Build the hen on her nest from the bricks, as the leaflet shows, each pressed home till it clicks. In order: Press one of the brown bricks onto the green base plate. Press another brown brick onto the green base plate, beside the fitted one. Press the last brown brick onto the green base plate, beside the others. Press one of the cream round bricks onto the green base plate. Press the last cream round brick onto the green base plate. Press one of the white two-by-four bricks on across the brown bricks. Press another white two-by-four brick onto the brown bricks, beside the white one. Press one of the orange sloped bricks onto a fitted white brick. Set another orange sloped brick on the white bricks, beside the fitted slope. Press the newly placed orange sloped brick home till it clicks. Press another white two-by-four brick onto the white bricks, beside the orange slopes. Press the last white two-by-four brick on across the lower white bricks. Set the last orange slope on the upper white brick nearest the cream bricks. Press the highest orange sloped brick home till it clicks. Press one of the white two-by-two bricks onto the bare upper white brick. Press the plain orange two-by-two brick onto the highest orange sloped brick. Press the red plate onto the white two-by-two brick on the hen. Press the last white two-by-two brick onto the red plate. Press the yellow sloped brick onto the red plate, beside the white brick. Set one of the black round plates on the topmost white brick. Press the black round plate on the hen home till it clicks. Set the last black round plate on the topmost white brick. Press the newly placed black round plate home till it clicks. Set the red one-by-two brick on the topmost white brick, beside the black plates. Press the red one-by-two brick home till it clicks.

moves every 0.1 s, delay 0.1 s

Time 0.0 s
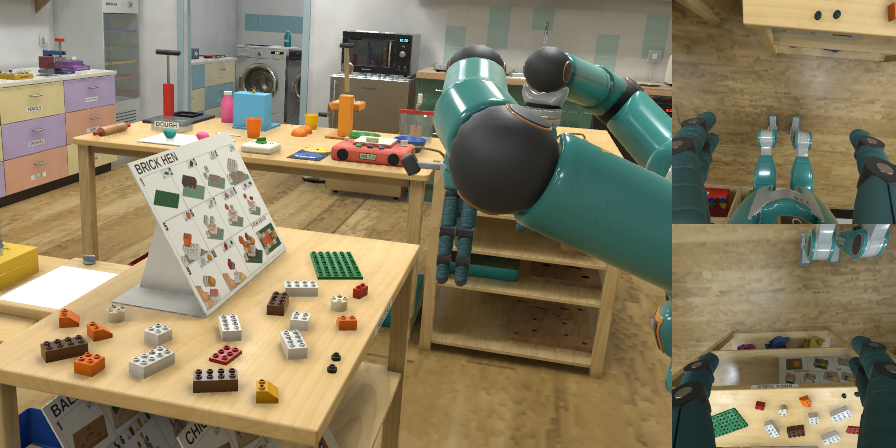C516 R586578546500600500476500403126t500425646i512574647m488574647e636535598 L545577480500600499525500597126t500575645i512426647m488426647e538530407

hold
R502500502 L500499500500502500500
R504500504 L500498500500505500500
R507500507 L501497500500512499500
R510500511 L502497499499519499500
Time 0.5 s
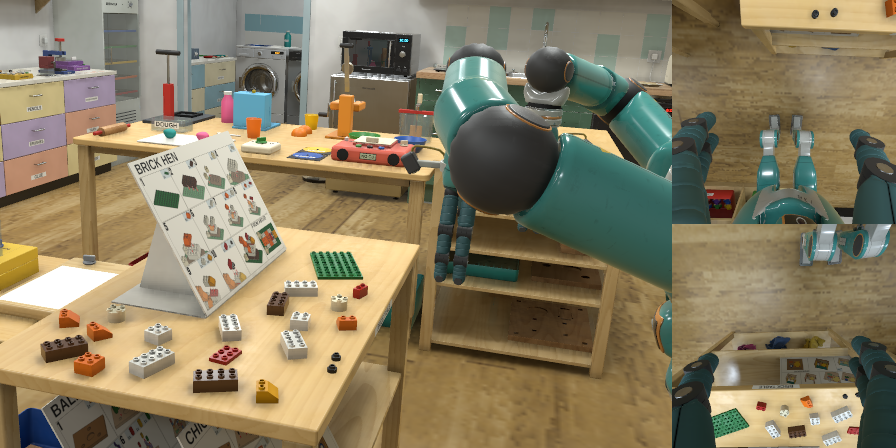C516 R587578547500600500476500403126t500425646i512574647m488574647e638535598 L545576480500600499530500595126t500575645i512426647m488426647e538530407

R513500515 L502496499499526498500
R516500518 L502495499499532498500
R518500520 L503494498498536498500e502495503
R520500521 L505494498498537499500e504490503
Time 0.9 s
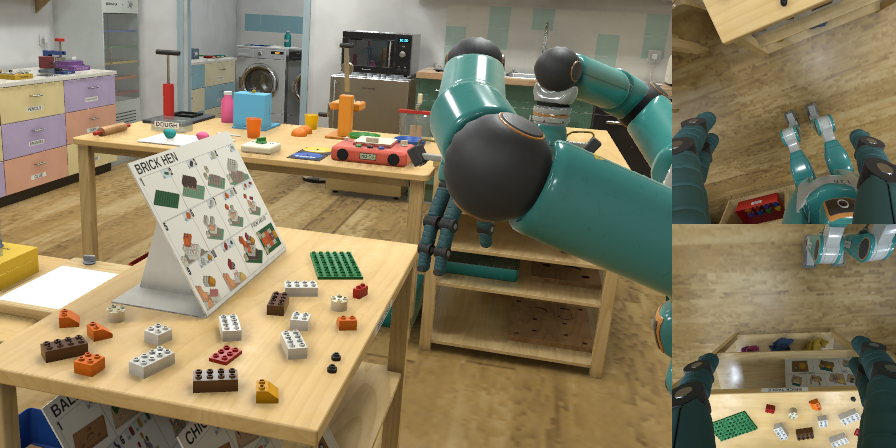C516 R593578554500600500476500403126t500425646i512574647m488574647e648536599 L546574480503600497567500574126t500575645i512426647m488426647e537532408

R520500521 L506494497498538499500e505487502
R520500521 L506495497497539499500e505488503
R520501522500500500500 L506495497497538499500e507484503
R520501522 L507496497497538500500e505489504
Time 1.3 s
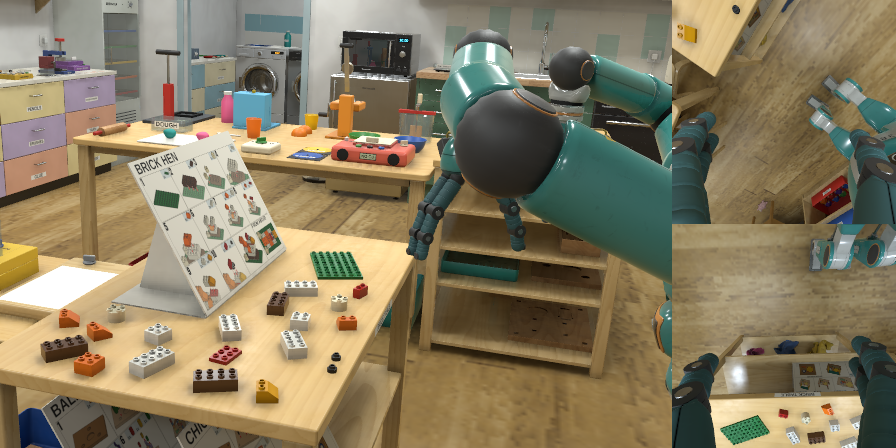C516 R601578563500600500476500403126t500425646i512574647m488574647e663539597 L548572478502600492596500527126t500575645i512426647m488426647e539527409

R520500522 L507495497497538500500e505489501
R519500521 L506497497497538500500e504492502
R519500521 L505498497497538501500e501498501
R518501520 L506499497497538501500e500500502
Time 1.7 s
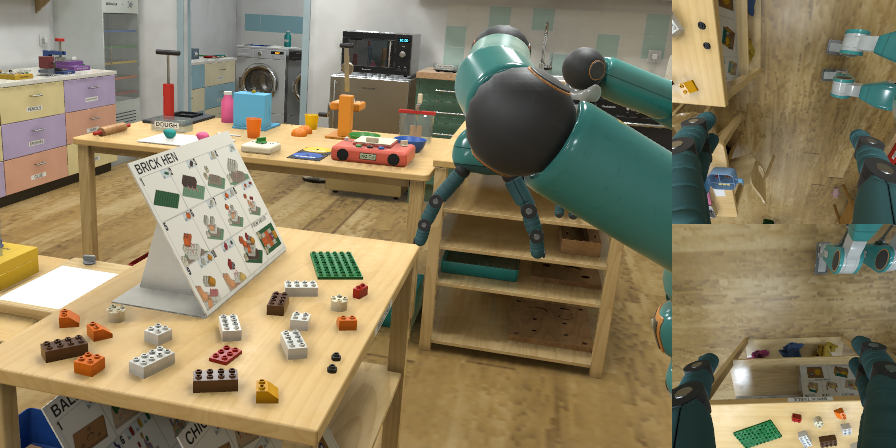C516 R609578573500600500476500403126t500425646i512574647m488574647e677542592 L551570477496599489595500470126t500575645i512426647m488426647e542522410

R516501518 L505499497497538502500e504493499
R515500516 L505498498498538502500e503494497
R513500514 L504499497498537502500e500500496
R511501512 L503500497498537502500e498504496
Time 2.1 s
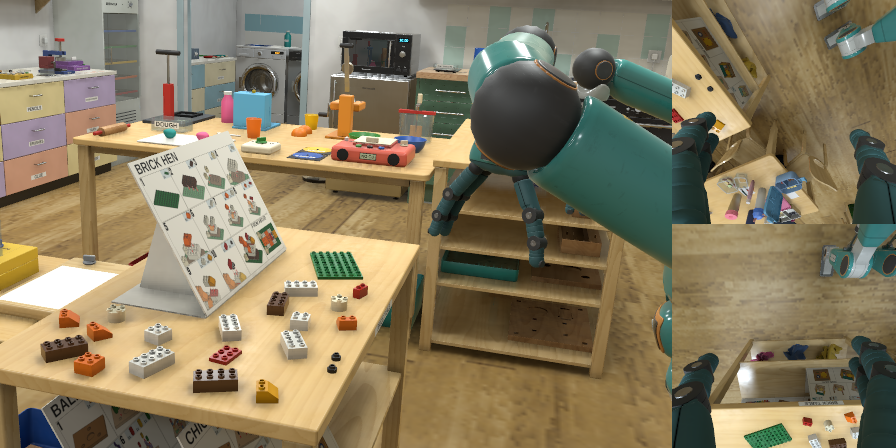C516 R616578580500600500476500403126t500425646i512574647m488574647e685545588 L553570476487599490564500423126t500575645i512426647m488426647e542521410

R509501510 L503500498499534503500
R507501508 L503499498499528502500
R505501506500500500500e507496494 L502500498499520501500
R504501504e507495494 L501500499499513501500
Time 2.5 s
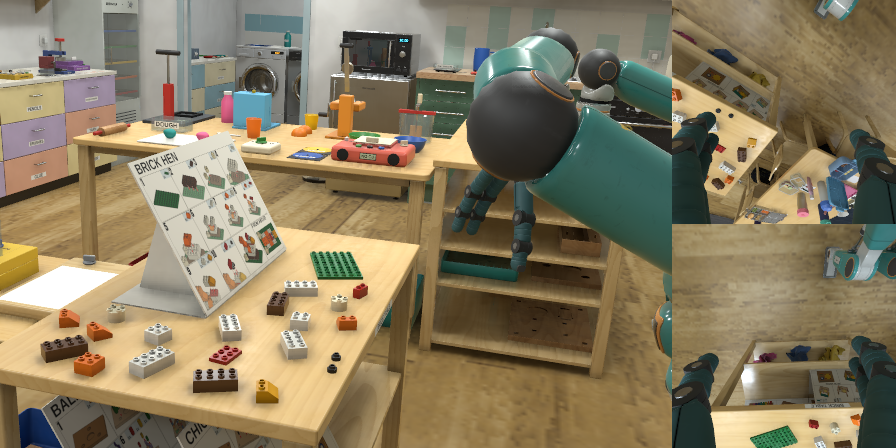C516 R620578585500600500476500403126t500425646i512574647m488574647e689547586 L554569475481598496522500403126t500575645i512426647m488426647e541523408

R502501502e504495496 L501500500500507501500
hold
hold
hold
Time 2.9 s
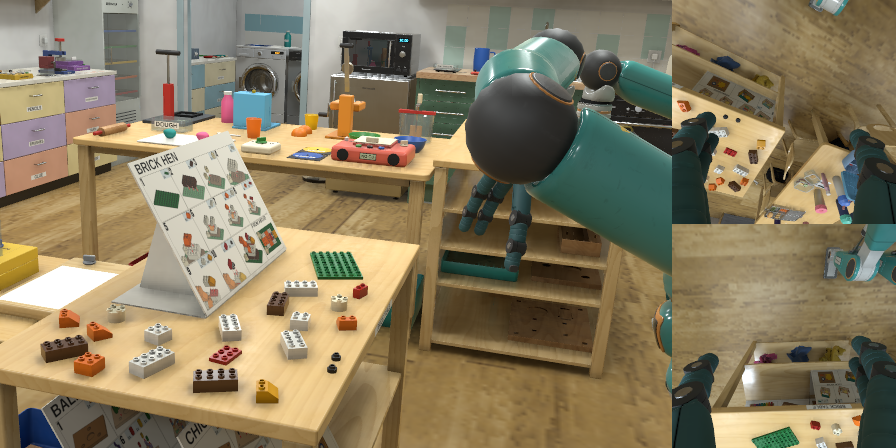C516 R621579585500600500476500403126t500425646i512574647m488574647e691545584 L554569475479598497513500401126t500575645i512426647m488426647e541523407

B503499498
B509496494
B518491488
B527486482
B536482476
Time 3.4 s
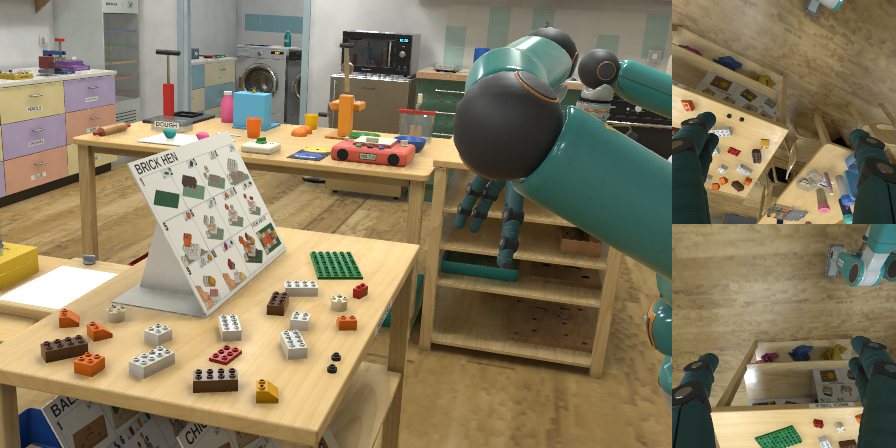C516 R620578588500600500474500403126t500425646i512574647m488574647e690545586 L552569479479598498512501401126t500575645i512426647m488426647e537523412

B543479471
B549475467
B553472464
B557470461
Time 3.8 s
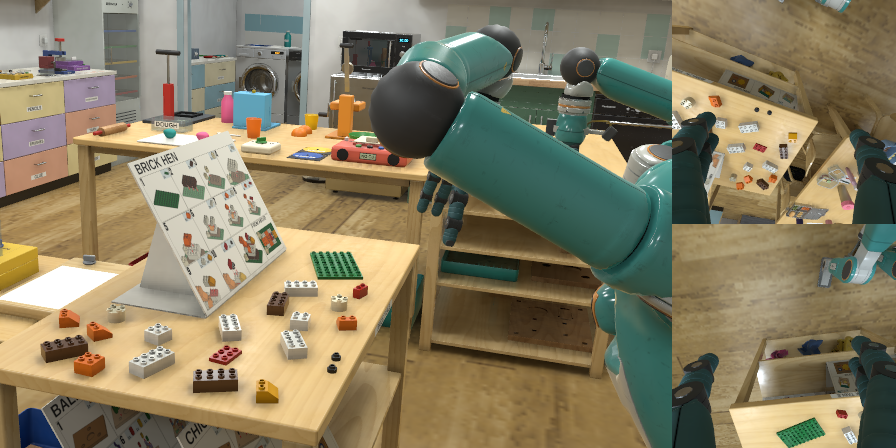C516 R616579604500600500466500406126t500425646i512574647m488574647e686545596 L539569501479598500503500400126t500575645i512426647m488426647e518523435

B560469459
B560469459
B559469460
B558470460
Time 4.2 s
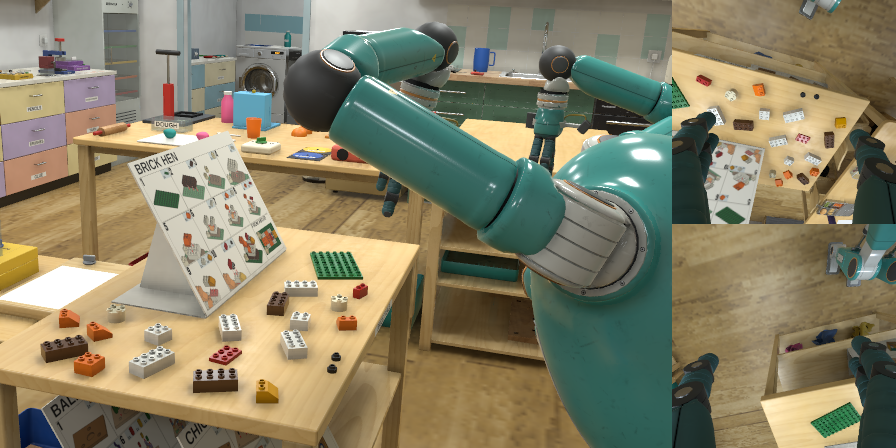C516 R612579627500600500455500411126t500425646i512574647m488574647e681545610 L524570534479598502491500400126t500575645i512426647m488426647e496523471

B555472462
B551474465
B546476469
R501500500 B539480474
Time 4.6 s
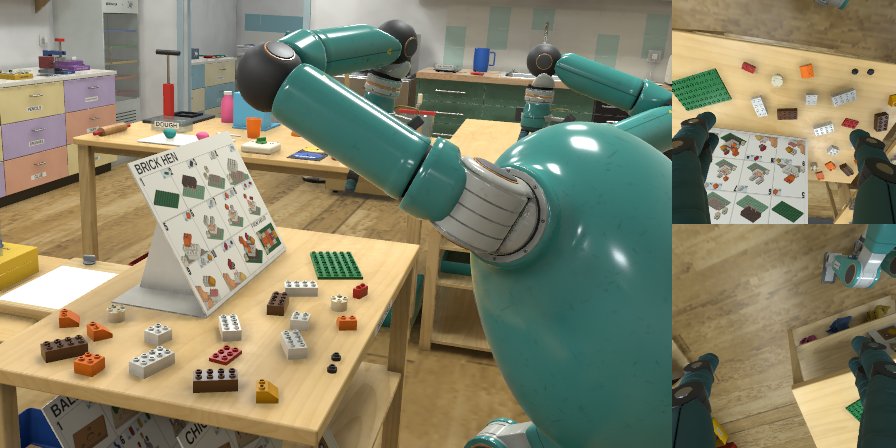C516 R612579649500600500445500416126t500425646i512574647m488574647e678545624 L513570567480598504480500402126t500575645i512426647m488426647e478523507

B531485479
B522489485
B513494491
B505498496
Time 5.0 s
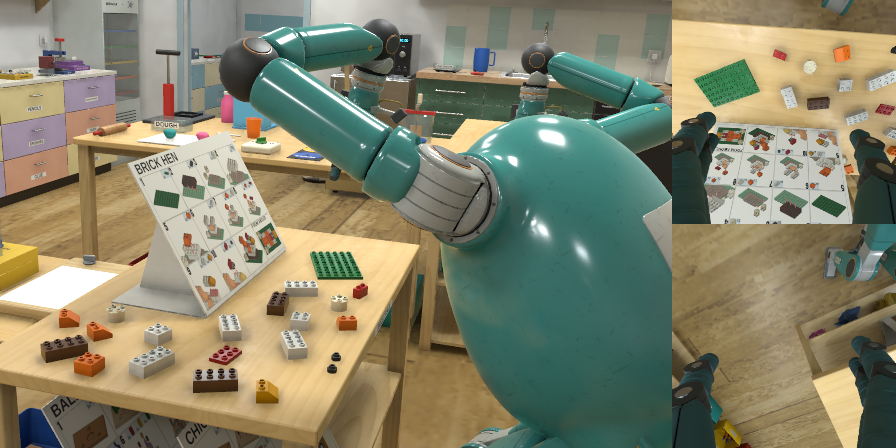C516 R613579662500600500440500420126t500425646i512574647m488574647e678545633 L509570587480598505474500404126t500575645i512426647m488426647e470523529

hold
hold
hold
hold
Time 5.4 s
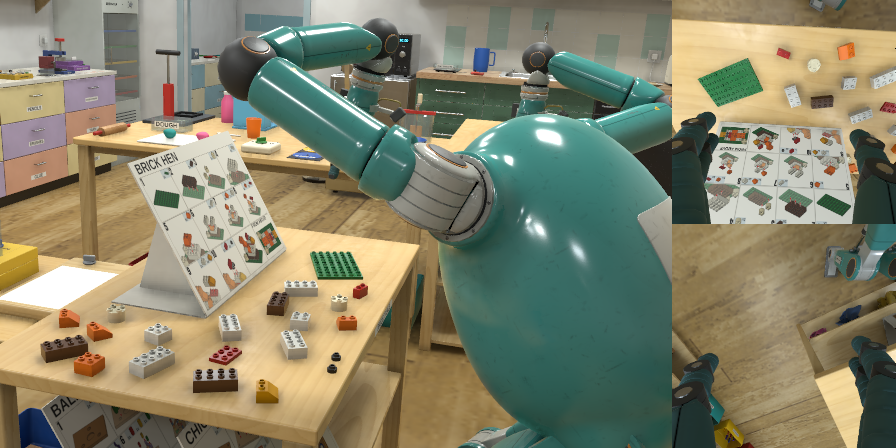C516 R614579663500600500439500421126t500425646i512574647m488574647e678545633 L509569588480598506473500404126t500575645i512426647m488426647e469523531

L497490498t500495500i500505500m500505500
L491481492t500488500i500512500m500512500
L475486481500499499500t500488500i500512500m500512500
L460497471499498498500t500490500i500511500m500511500
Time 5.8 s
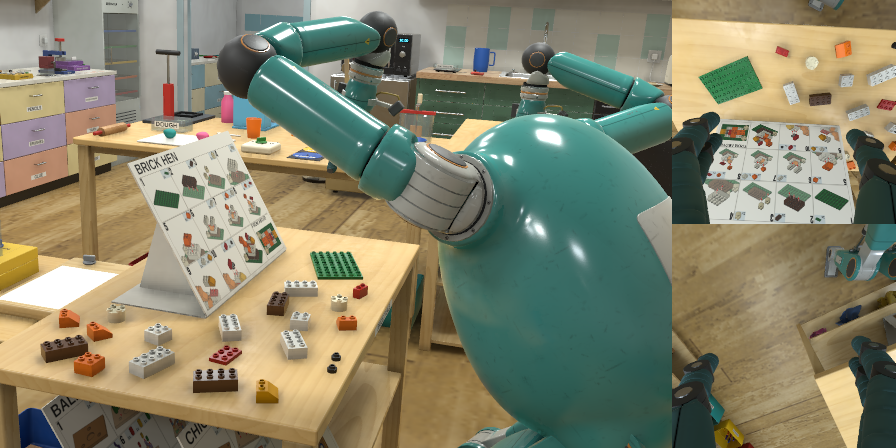C516 R614579663500600500439500421126t500425646i512574647m488574647e678545633 L507565587480598506473500404120t500569646i512432647m488432647e469522529

L453511466499497497500t500493500i500511500m500511500e480516447
L456525468499497496500t500495500i500511500m500511500e484520449
L465540474498496496500t500495500i500504500m500504500e486525456
L474551482498496496500t500494500i500504500m500504500
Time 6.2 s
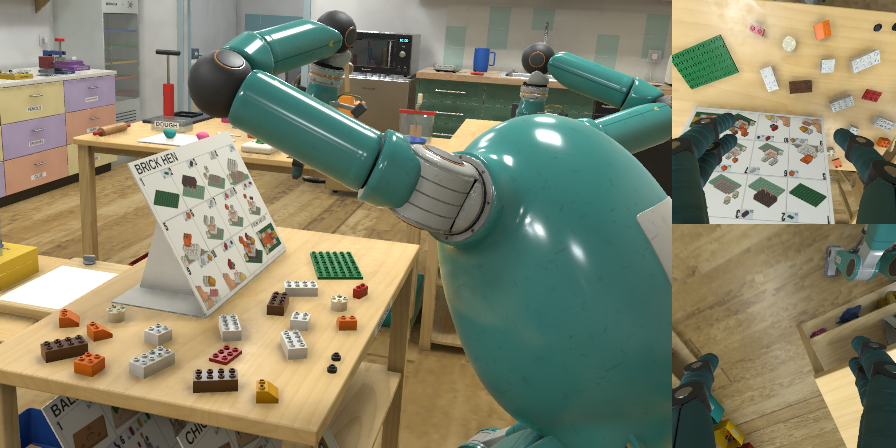C516 R613579663500600500439500421126t500425646i512574647m488574647e678545633 L489569573484599504476501403094t500558646i512447647m488447647e461529508

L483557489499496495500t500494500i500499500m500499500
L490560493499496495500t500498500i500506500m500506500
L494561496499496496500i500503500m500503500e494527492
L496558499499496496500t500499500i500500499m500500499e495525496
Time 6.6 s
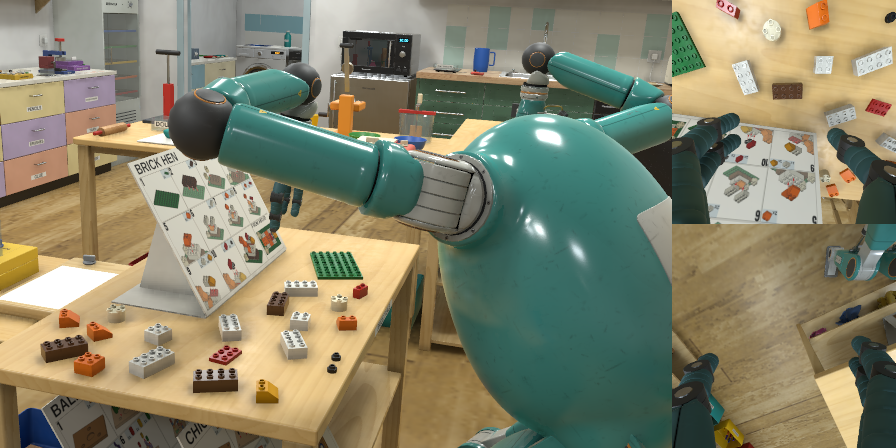C516 R613579663500600500439500421126t500425646i512574647m488574647e678545633 L482593567492600502482500402085t500552646i512449647m488449647e457542497

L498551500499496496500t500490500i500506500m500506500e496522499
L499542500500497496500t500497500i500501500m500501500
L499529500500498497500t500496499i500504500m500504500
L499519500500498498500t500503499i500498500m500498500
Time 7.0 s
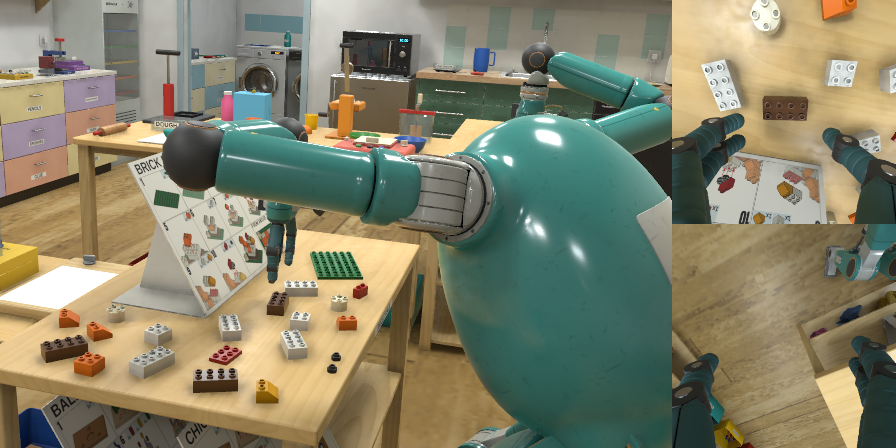C516 R613579663500600500439500421126t500425646i512574647m488574647e678545633 L481616567498600500488500401075t500547646i512454647m488454647e456551497

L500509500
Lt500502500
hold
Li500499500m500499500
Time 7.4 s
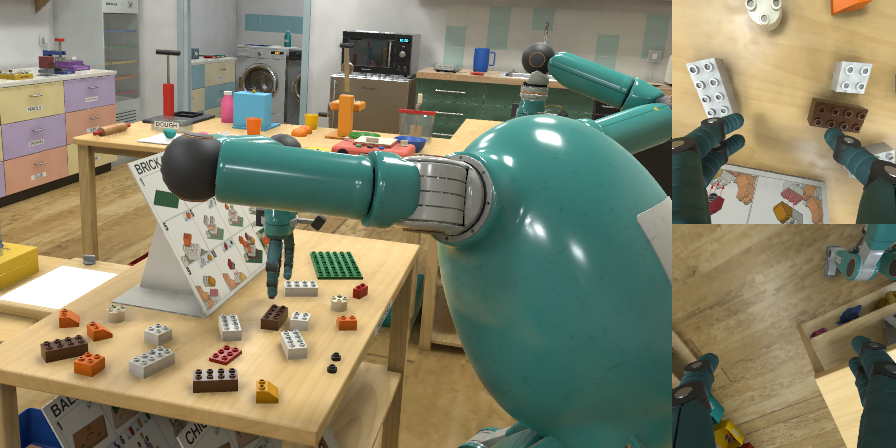C516 R613579663500600500439500421126t500425646i512574647m488574647e677545633 L481621566500600500489500401079t500549645i512453647m488453647e456554496

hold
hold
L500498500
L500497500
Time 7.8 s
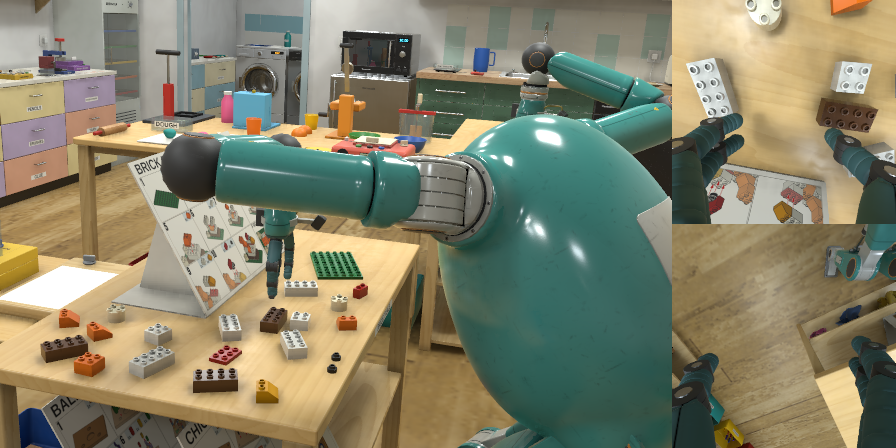C516 R613579663500600500439500421126t500425646i512574647m488574647e677545633 L481621566500600500489500401080t500549645i512452647m488452647e456554496

L500495500
L500494500
L500493500
L500493499
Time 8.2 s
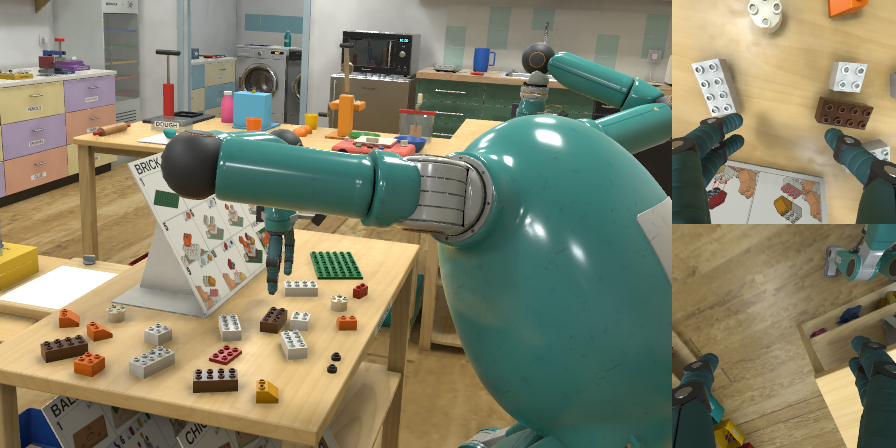C516 R613579663500600500439500421126t500425646i512574647m488574647e677545633 L481618566500600500489500401080t500549645i512452647m488452647e456553496

L500494495500498500500
L500496492500496499500
L499498489500489499500
L499499487500481500500
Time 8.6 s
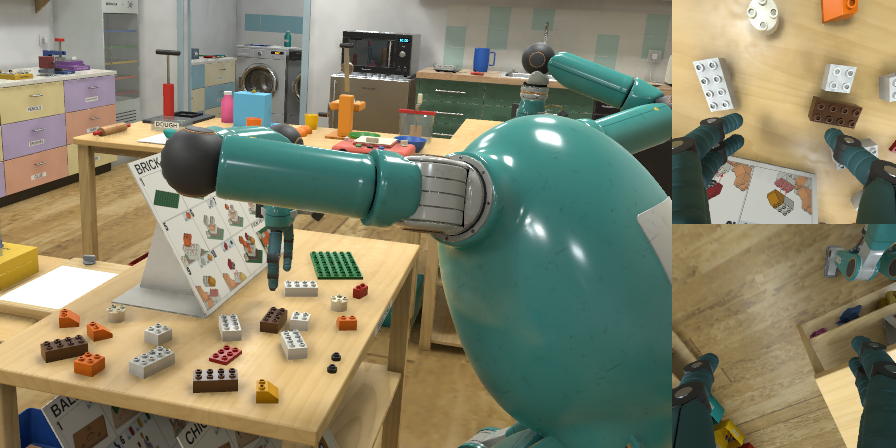C516 R613579663500600500439500421126t500425646i512574647m488574647e677545633 L481616564500600500494500400080t500549645i512452647m488452647e456552494

L499499487500472500500
L500500487500465500500e503493487
L499500486500460500500
L500500486500458500500
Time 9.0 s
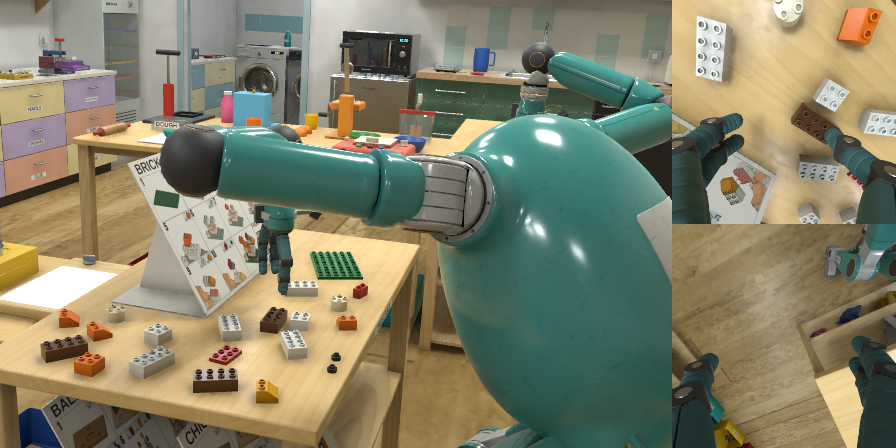C516 R613579663500600500439500421126t500425646i512574647m488574647e678545633 L481616558500600500539500408080t500549645i512452647m488452647e457550488

L500501488500457499500
L499501489500457499500
L499501489500456500500
L500501490500456500500e504494491
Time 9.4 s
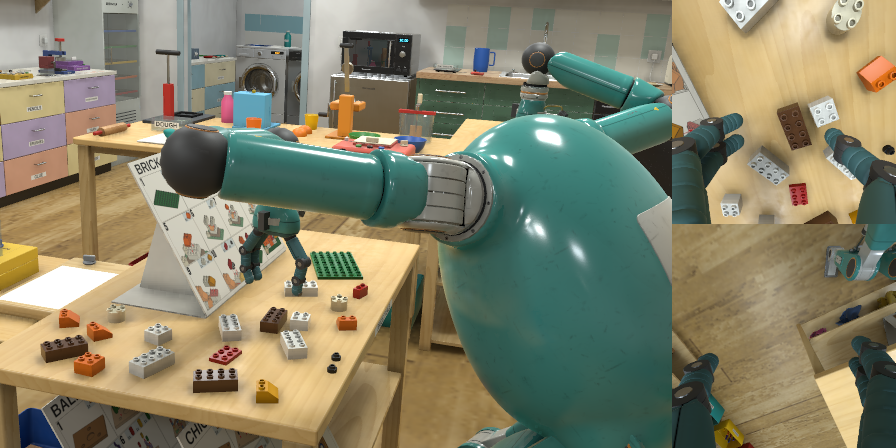C516 R613579663500600500439500421126t500425646i512574647m488574647e678545633 L480616553500600500587500450080t500549645i512452647m488452647e459549482

L500502491500457500500
L499502491500457500500
L499503492500457500500
L500503494500458500500
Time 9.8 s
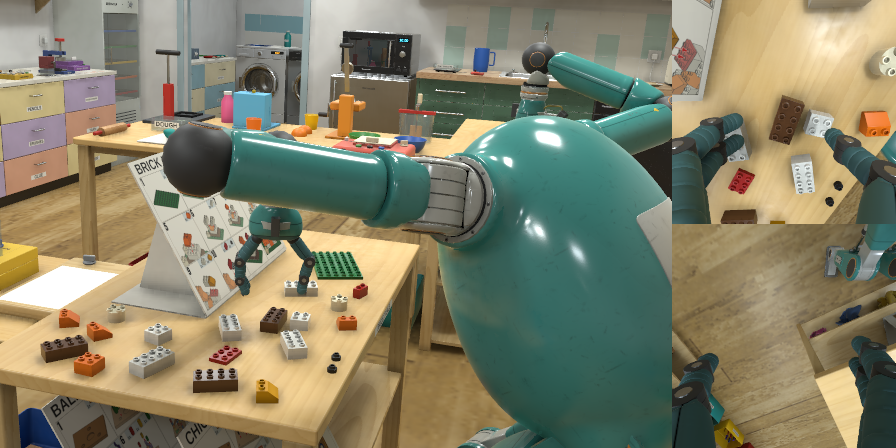C516 R613579663500600500439500421126t500425646i512574647m488574647e677545633 L480617549500600500599500513080t500549645i512452647m488452647e460548478

L500504496500457500500
L500505497501457500500
L500505497501457500500e501499496
L500504498500458500500e500497498
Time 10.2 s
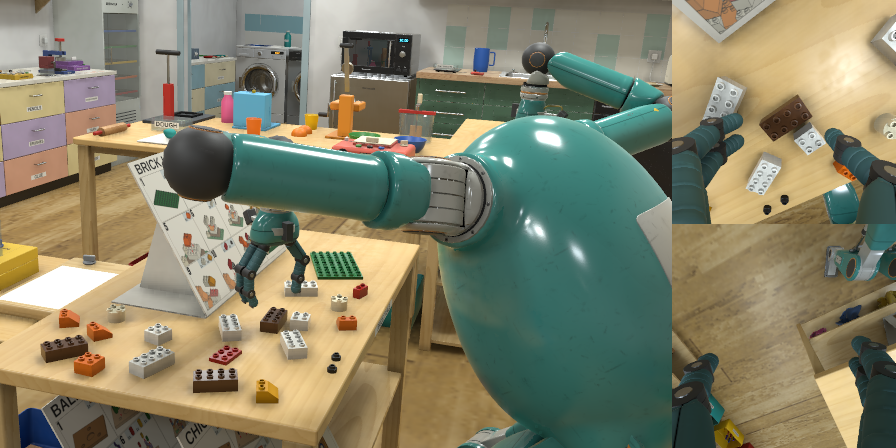C516 R613579663500600500439500421126t500425646i512574647m488574647e677545633 L481619547500600500572500569080t500549645i512452647m488452647e461548476

L500504499500464500500e500498500
L500504500500470500500
L500502500500479500500
L500501500500488500500
